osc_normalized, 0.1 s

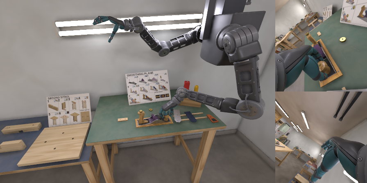R 720 126 651, 75 34 -57, 52 24 82, 96, tips 15 -12 123, 21 106 124, 4 106 125, -13 107 122. L 325 127 50, -1 -1 -100, -98 -21 1, 46, tips 15 -16 125, 24 -77 125, 6 -77 126, -10 -40 66. Base. Camera 436 903 680, 11 -87 -47, -99 -10 -5

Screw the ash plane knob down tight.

[0.000, 0.000, 0.000, 0.000, 0.000, 0.000, -1.00, 0.000, 0.000, 0.000, 0.000, 0.000, 0.000, 0.000, 0.000, 0.000, 0.000, 0.000, 0.000, 0.000, 0.000, 0.000, 0.000, 0.000, 0.000, 0.11, -0.005, -0.021, 0.000, 0.000, 0.016, 0.003, 0.000, 0.016, 0.000, 0.000, 0.000, 0.000, 0.000, 0.000, 0.000]
